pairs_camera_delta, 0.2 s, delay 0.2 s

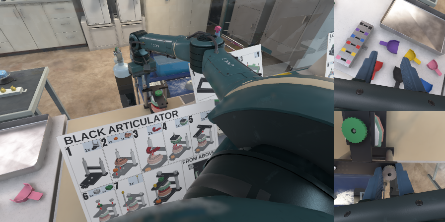R -104 -116 750, -1 73 68, -84 37 -41, 24. L -641 228 163, -39 12 91, 83 -39 40, 43. Base. Head -49 43. Camera 1418, 0 -73 -69

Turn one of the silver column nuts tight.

R: rotation rx=+0.0 ry=+10.9 rz=+10.4 grip=-5 | L: position x=+0 y=+0 z=+0 | head pan=+0.1 tilt=+0.0
